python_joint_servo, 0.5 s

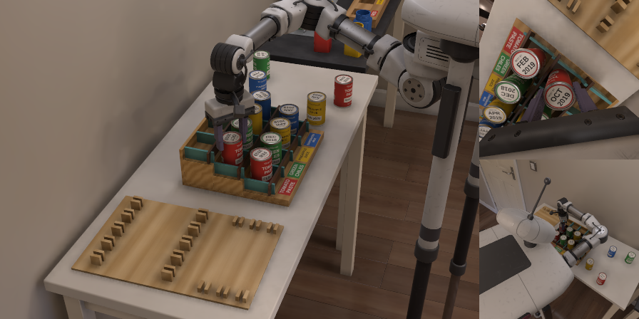R joints 8 107 -86 104 -73 90 -59, 575 350 128, 0 0 -100, 40 92 0, 53. Torso joints 594. Base. Camera -316 1442 1056, 51 -64 -57, -80 -60 -3
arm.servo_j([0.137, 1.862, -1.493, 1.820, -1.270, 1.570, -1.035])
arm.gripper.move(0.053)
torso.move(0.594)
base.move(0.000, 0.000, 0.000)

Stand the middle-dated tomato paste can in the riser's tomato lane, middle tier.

arm.servo_j([0.132, 1.860, -1.501, 1.819, -1.275, 1.569, -1.033])
arm.gripper.move(0.064)
